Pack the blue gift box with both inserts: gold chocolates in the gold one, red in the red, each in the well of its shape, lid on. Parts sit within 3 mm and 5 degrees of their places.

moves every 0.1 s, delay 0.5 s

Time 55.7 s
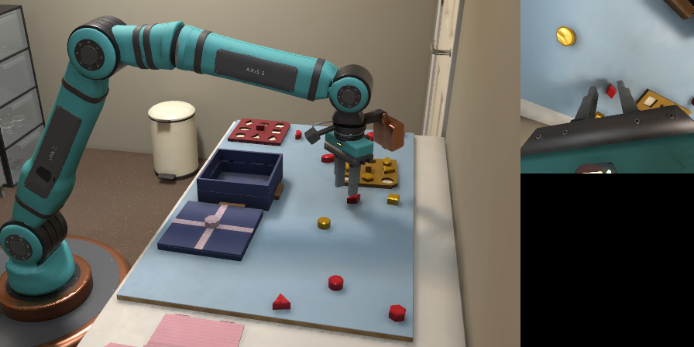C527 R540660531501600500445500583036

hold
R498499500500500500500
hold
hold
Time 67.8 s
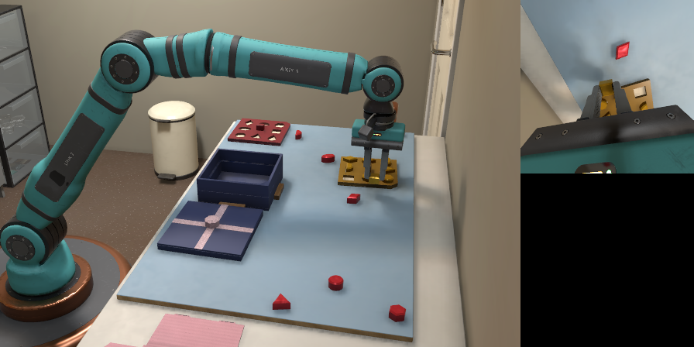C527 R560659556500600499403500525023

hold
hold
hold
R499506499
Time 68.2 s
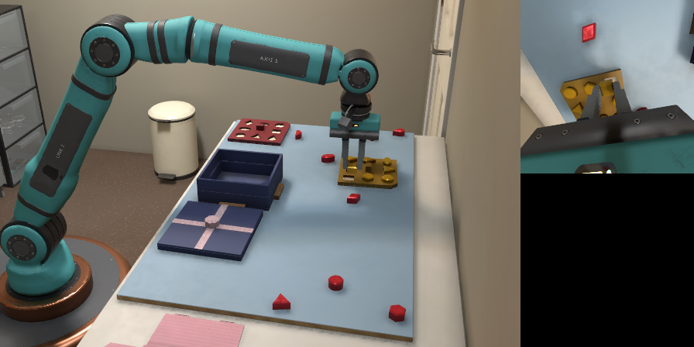C527 R551659566500600500402500518023

R499514499
R499518499
R499515500
R499510500
R499506500
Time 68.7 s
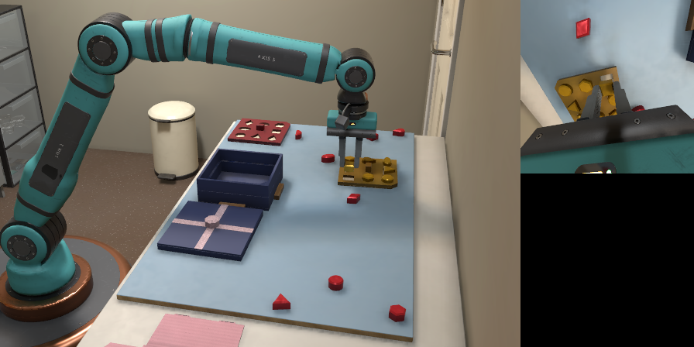C527 R551659567500600500402500518023

hold
R499500499500499500506
hold
R499498499
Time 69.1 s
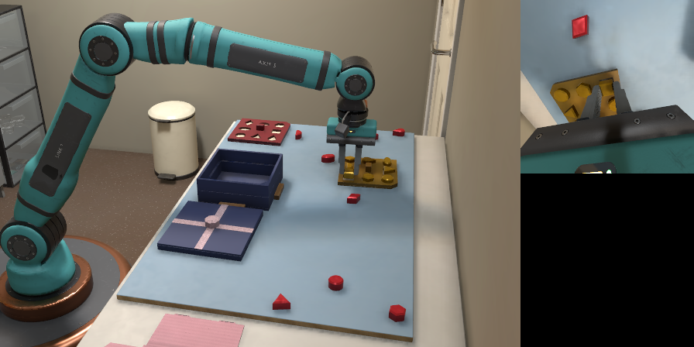C527 R551665567500600500402500518023

R498493500
R499486500
R501481502
R505481504500500500497
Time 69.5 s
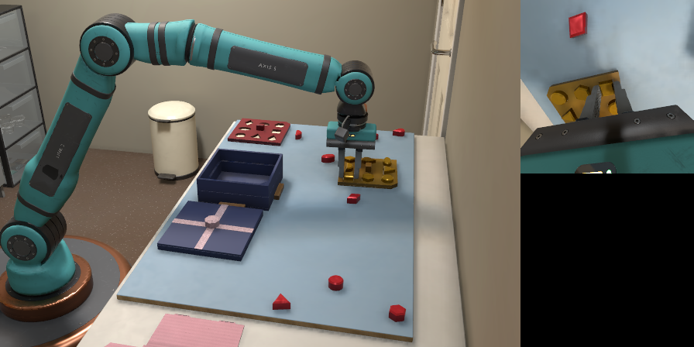C527 R551666567500600500402500518029

R514487510
R522493515500500500497
R528497520
R529498521
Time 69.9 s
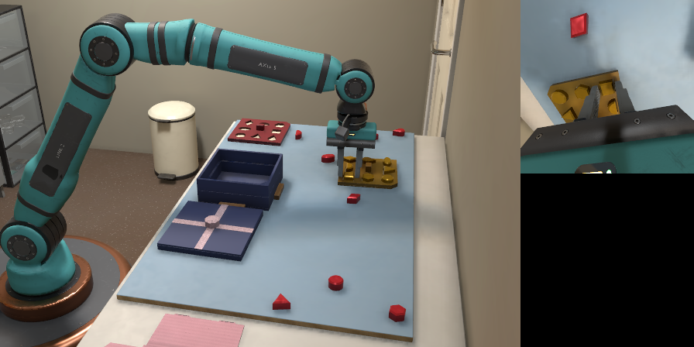C527 R551664567500600500402500517029

R523499517
R515499510
hold
hold
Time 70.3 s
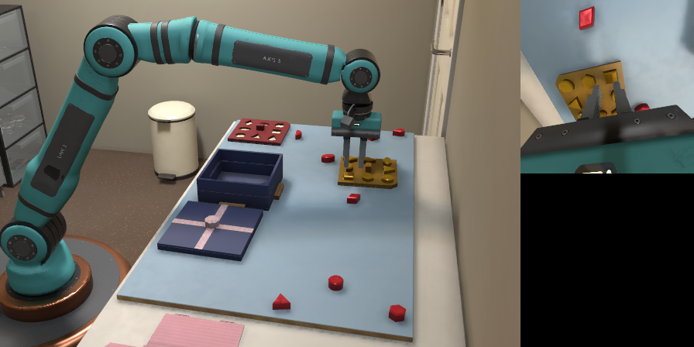C527 R557660571500600500402500517023

hold
hold
R499503500
R499508500
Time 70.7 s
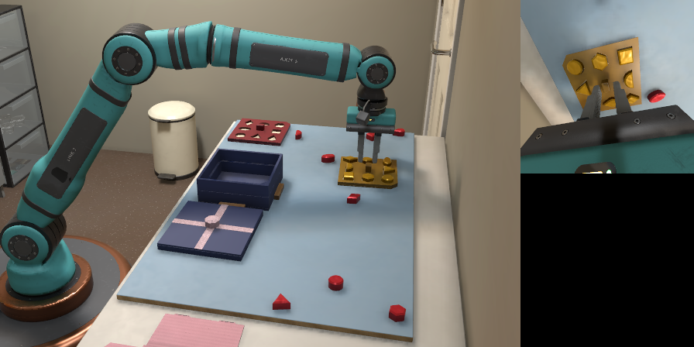C527 R564660576500600500402500517023

R499512500
R499513500
R499510500
R499506500
hold
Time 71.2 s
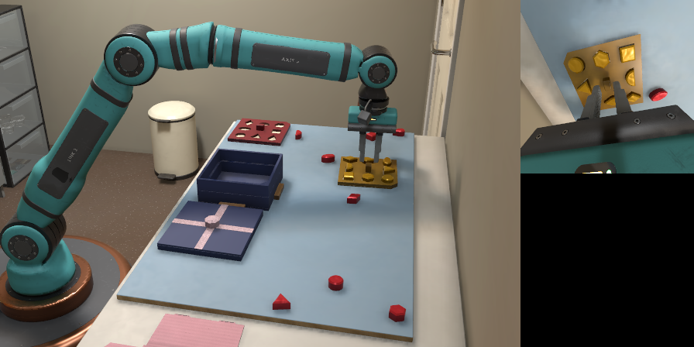C527 R564661576500600500402500517023

hold
hold
R499499499500500500496
hold
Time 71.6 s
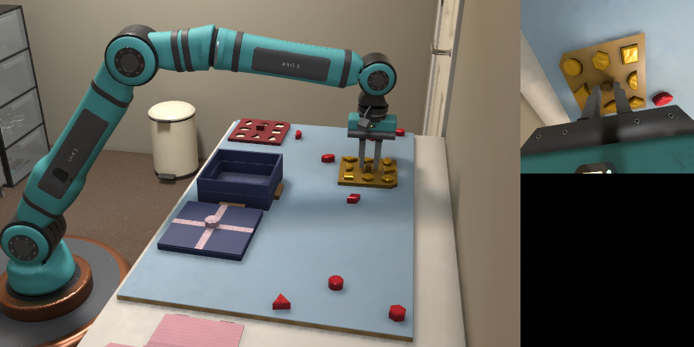C527 R564666576500600500402500517023

hold
R499498500500500500496
hold
R499498500500500499496
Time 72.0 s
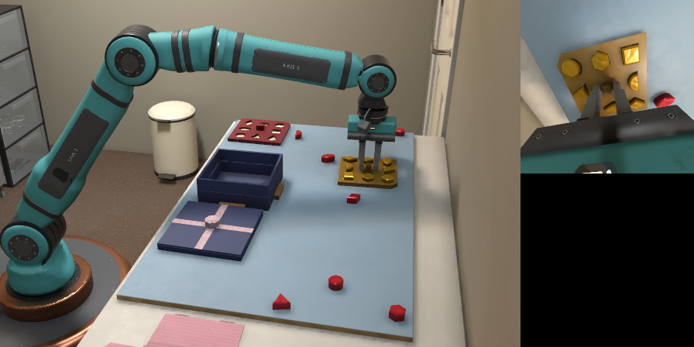C527 R564666576500600500402500517022

hold
hold
R498493499
R498484499500500500497
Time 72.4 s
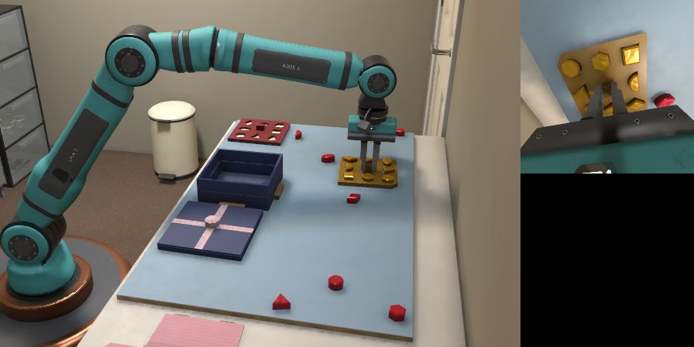C527 R564666576500600500402500517015

R493471498500501500497
R485458496500501500497
R472453493500501500497
R457456490500500500497
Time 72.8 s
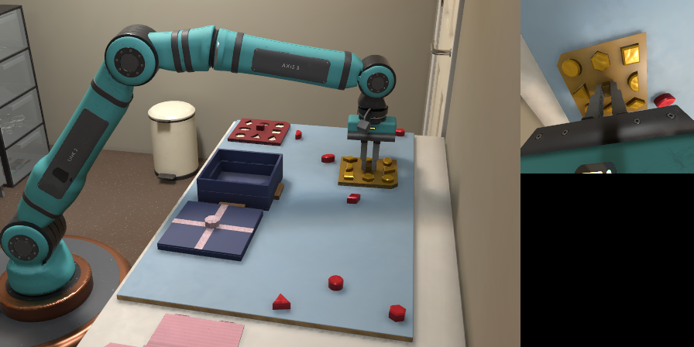C527 R564666576500600500402500517014

R446469487500501500497
R440482485500501500497
R437492485500501500497
R436497485500501500497
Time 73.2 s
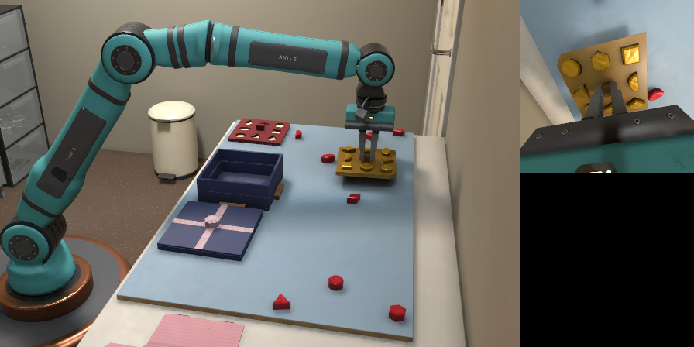C527 R560655575500600500402500518014

R436499485500501500497
R436499484500501500497
R436499484500502500497
R436499485500502500497
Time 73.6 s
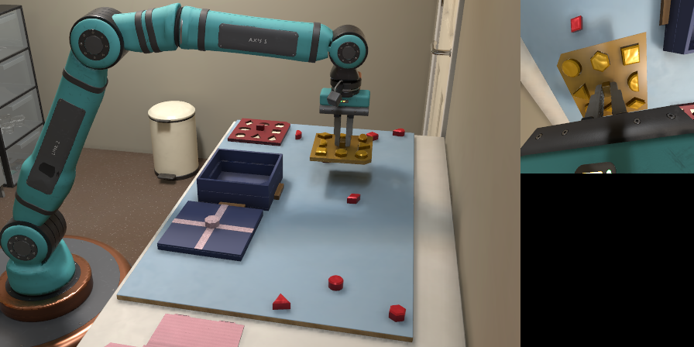C527 R539647570500600500402500519014

R436499485500501501497
R436499485500501501497
R439499486500501501497
R444499487500501500497
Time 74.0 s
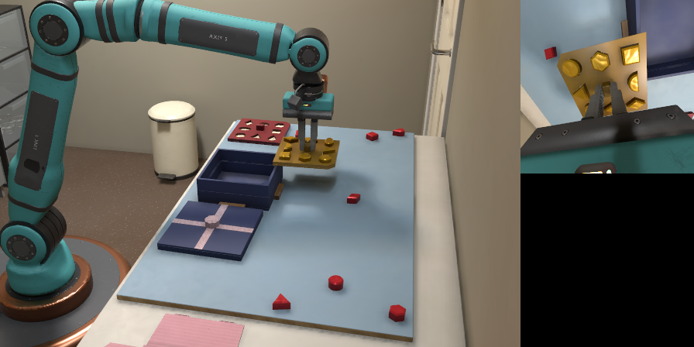C527 R520648566501600500402501520014

R456499490500501500497
R471499493500501500497
R484499496500501500497
R493499499500500500497
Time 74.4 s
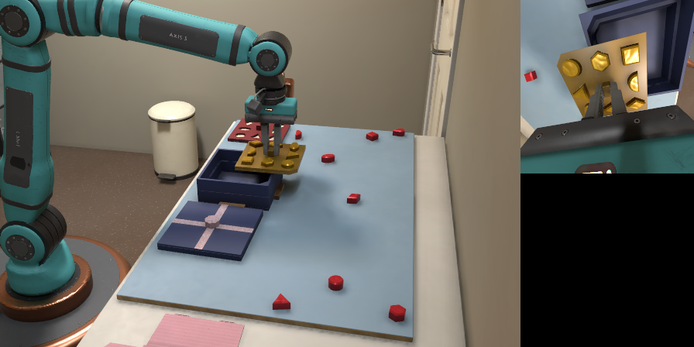C527 R499648561500600500402500522014

R497498500500500500497
R499498500500500500497
R499498500500500501497
R499498500500500500497
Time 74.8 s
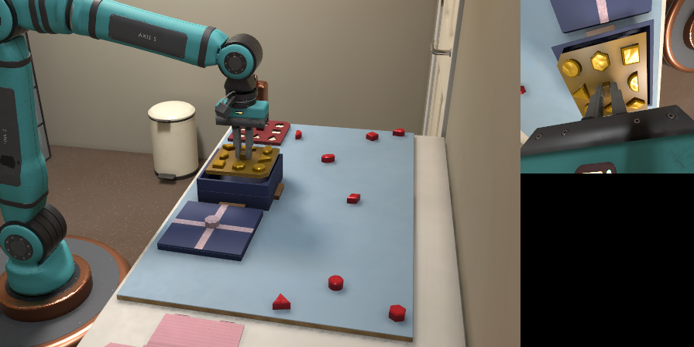C527 R487648558500600500403500523014

R499498500500500500497
R499498500500500500497
R499498501500500500497
R499499501500500500497
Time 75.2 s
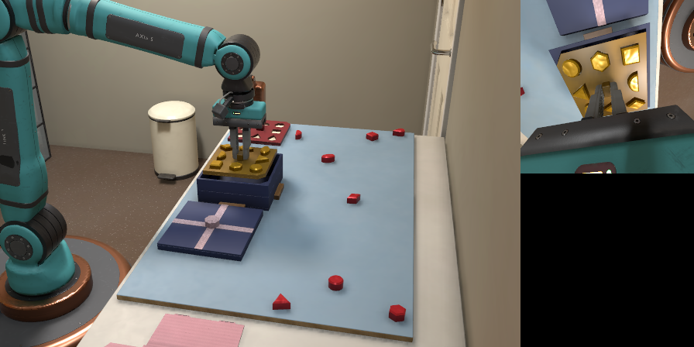C527 R487648558500600500403500523014

R499499501500500500497
R499498500500500500497
R499498500500500500497
R499498500500500500497
R499499500500500500497
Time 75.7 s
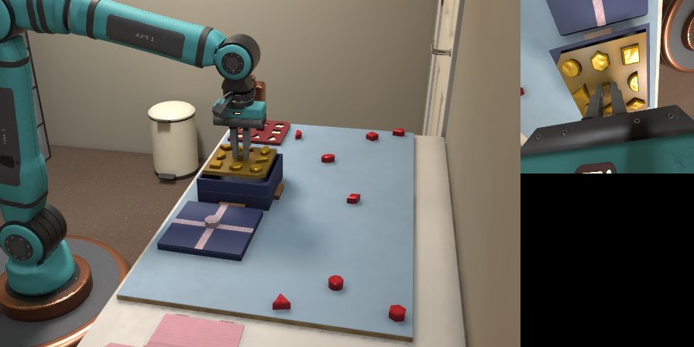C527 R487648558500600500403500523014

R499499500500500500497
R499501501500500500497
R499503501500500500497
R499505501500500500497
R499505501500500499497
R499505501500500499497
R499505500500500500497
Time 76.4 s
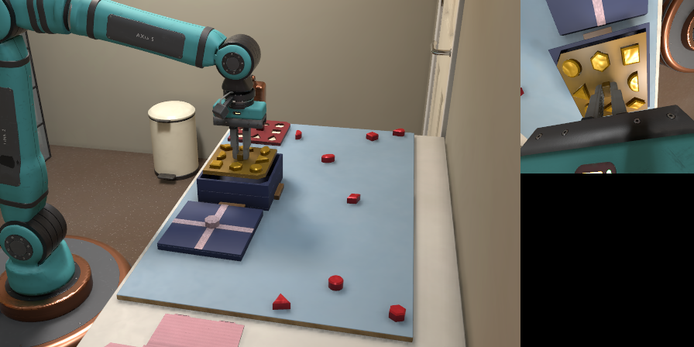C527 R487648558500600500403500523014

R499506500500500500497
R499506500500500500497
R499505500500500500497
R499505500500500500497
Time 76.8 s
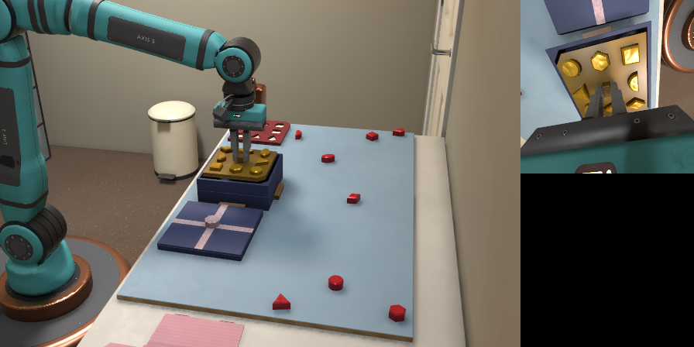C527 R487650558500600500403500523014

R499505500500500500497
R499506500500500500497
R499505500500500500497
R499505500500500500497
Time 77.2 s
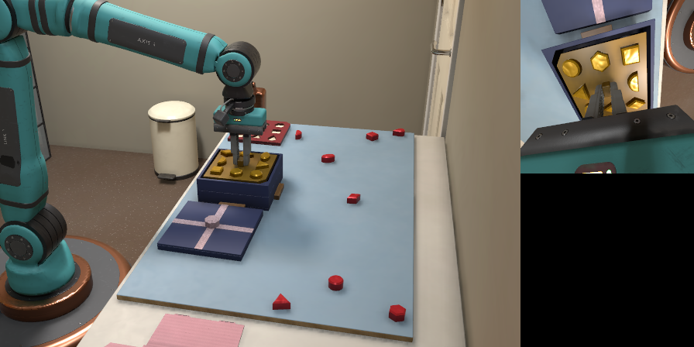C527 R487653558500600500403500523014

R499505500500500500497
R499506500500500500497
R499506500500500500497
R499506500500500500497
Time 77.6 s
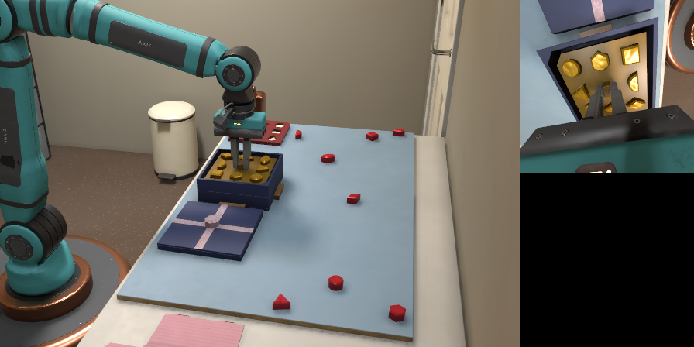C527 R487655558500600500403500523014

R499505500500500499497
R499505500500500499497
R499505500500500499497
R499506500500500500497
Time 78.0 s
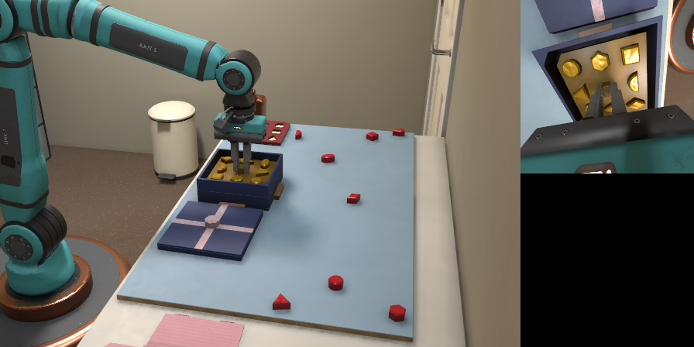C527 R487657558500600500403500523014

R499506500500500500497
R499506500500500500497
R499505500500500500497
R499505500500500500497
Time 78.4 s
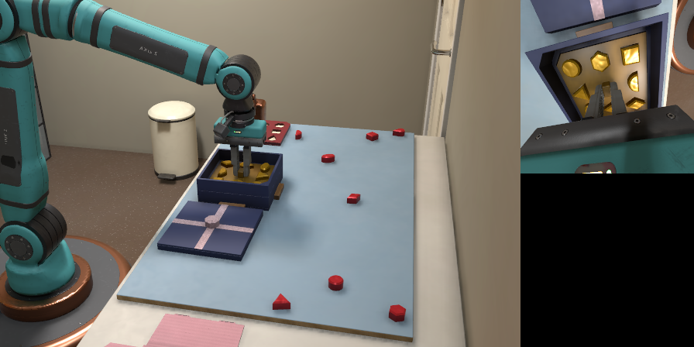C527 R487660558500600500403500523014

R499505500500500500497
R499505500500500500497
R499503500500500500497
R500501500500500500497
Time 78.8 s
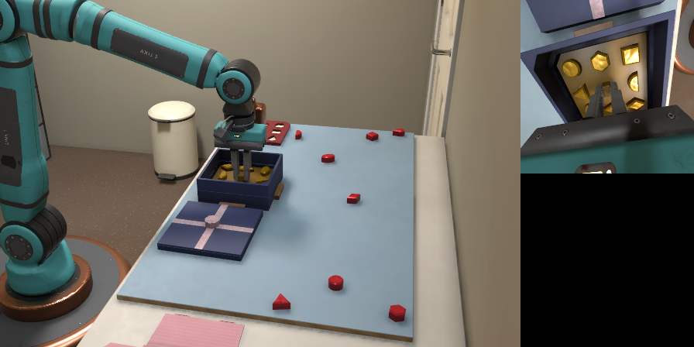C527 R487662558500600500403500523014

R499498500500500500506
hold
hold
hold
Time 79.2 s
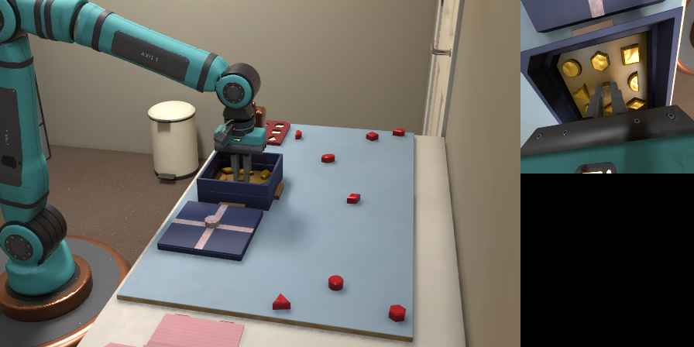C527 R487664558500600500403500523014

hold
hold
R500499500500500500510
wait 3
R499496501
R499486501
R499475500
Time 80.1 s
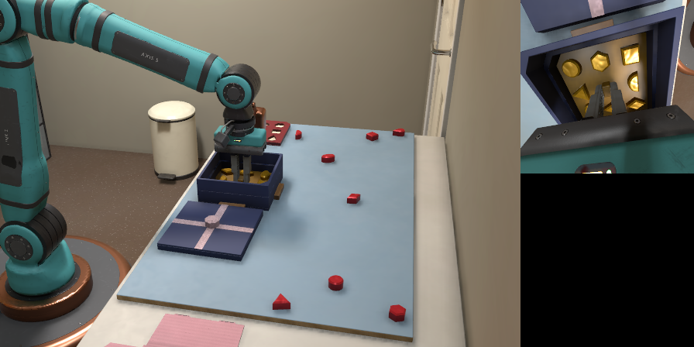C527 R487664558500600500403500523024

R499464500
R499462501500499500500
R499470504500498500500
R500484511500494500500
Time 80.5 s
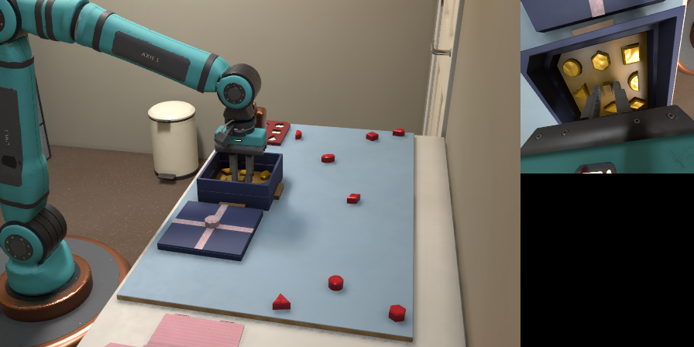C527 R487662558500600500403500523024

R502494525500487500500
R505498540500478500500
R507499556500470500500
R508499566500465500500
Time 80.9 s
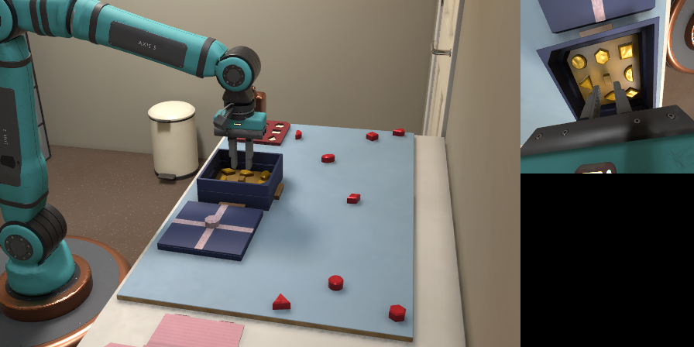C527 R487652559500600500402500522024

R508499571500462500500
R508499573501461500500
R508499573501461500500
R509499573501461500500
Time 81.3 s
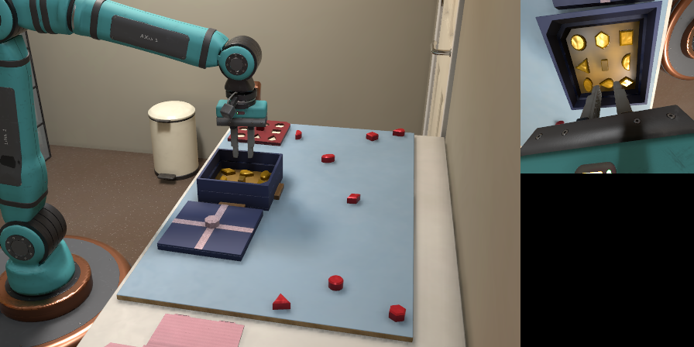C527 R488651570500600500400500501024

R509499573501461500500
R509501573501461500500
R509506573501461500500
R509512572501462500500
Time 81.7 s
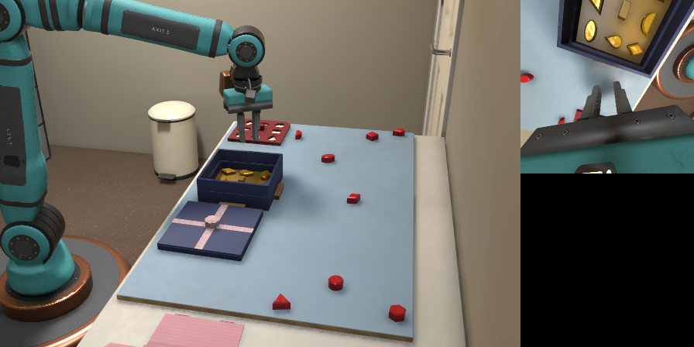C527 R491651594500600499410500457024

R508518566501465500500
R506520556501470500500
R504518539501479500500
R502514524501487500500
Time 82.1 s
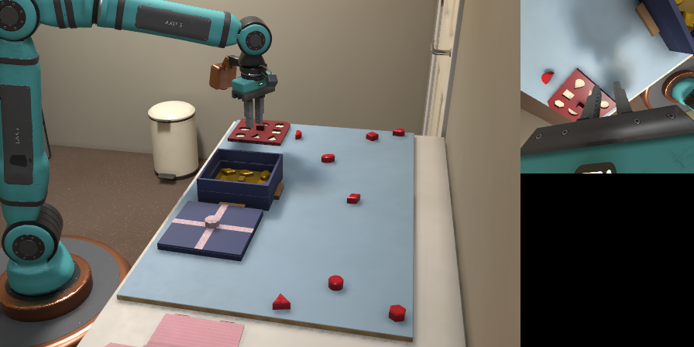C527 R495652619500600499438500422024

hold
R499503504
hold
R499499500500500499500
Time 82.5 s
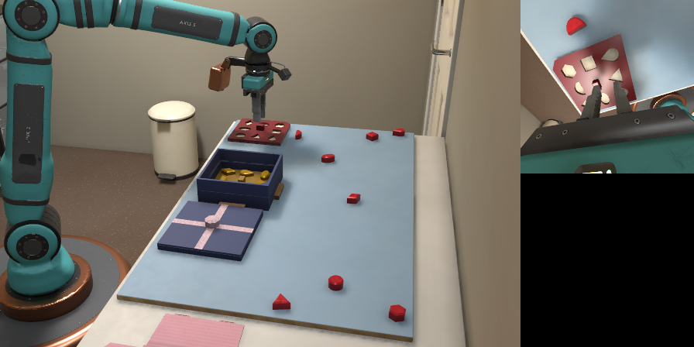C527 R497658639500600500470500405024

hold
hold
hold
R499503499
